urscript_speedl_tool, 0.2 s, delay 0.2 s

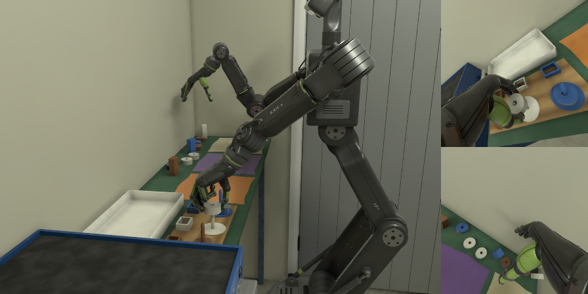R -106 275 1699, 0 100 0, -98 0 18, 96, tips 15 -12 123, 21 106 124, 4 106 125, -13 107 122, -28 104 102. L -34 456 1005, 0 100 0, 100 0 -2, 41, tips 15 -17 124, 24 -72 125, 5 -73 125, -10 -43 56, -22 -42 51. Base. Camera 532, -1 28 96, 100 2 0

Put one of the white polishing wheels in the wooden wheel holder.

speedl(in_tool([0.000, 0.000, 0.000, 0.00, 0.00, 0.00]), a=5) # right
rq_move(0) # right
set_thumb([0.000, 0.000, 0.000]) # right
set_index([0.000, 0.000, 0.000]) # right
set_middle([0.000, 0.000, 0.000]) # right
set_ring([0.000, 0.000, 0.000]) # right
set_little([0.000, 0.000, 0.000]) # right
speedl(in_tool([0.000, 0.000, 0.023, 0.00, 0.00, 0.00]), a=5) # left
rq_move(186) # left
set_thumb([0.000, 0.000, 0.000]) # left
set_index([0.000, 0.000, 0.000]) # left
set_middle([0.000, 0.000, 0.000]) # left
set_ring([0.000, 0.000, 0.000]) # left
set_little([0.000, 0.000, 0.000]) # left
set_base([0.000, 0.000, 0.00])
